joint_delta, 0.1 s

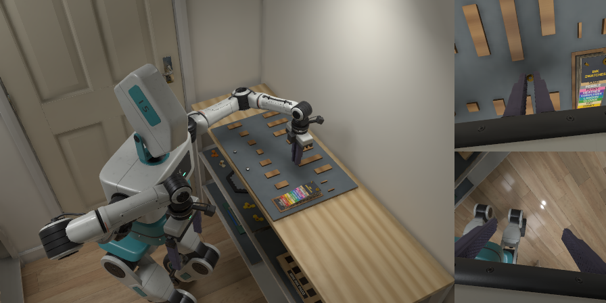R joints -10 134 46 119 -38 91 -128, 297 -224 249, 0 0 -100, 0 -100 0, 128. L joints 83 68 -69 91 88 -105 70, 456 431 75, -1 0 -100, 74 -67 -1, 14. Torso joints 243. Base. Camera 726 -838 1308, -31 67 -68, 92 39 -3

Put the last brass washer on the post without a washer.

R500500500499501500500500 L511420494455483498532497 B500500500
